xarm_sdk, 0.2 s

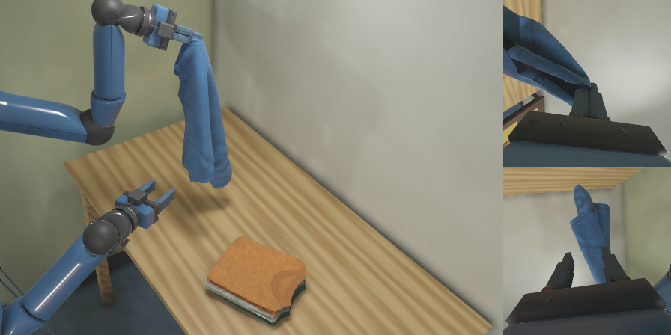R 514 -50 1107, 81 57 -14, -57 82 1, 50. L 681 119 1422, 91 -10 -40, 41 20 89, 6. Base. Camera 222 -1012 2016, 38 67 -64, 89 -45 6
right.set_servo_cartesian([514.1, -50.1, 1107.2, 177.1, 82.2, -148.0])
right.set_gripper_position(456)
left.set_servo_cartesian([680.9, 119.0, 1422.5, 114.3, 12.9, 89.6])
left.set_gripper_position(58)
base.move(0.0, 0.0, 0.0)

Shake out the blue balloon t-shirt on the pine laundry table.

right.set_servo_cartesian([514.4, -50.2, 1106.9, 177.2, 82.2, -147.9])
left.set_servo_cartesian([681.4, 118.7, 1422.3, 114.3, 12.9, 89.6])
left.set_gripper_position(45)
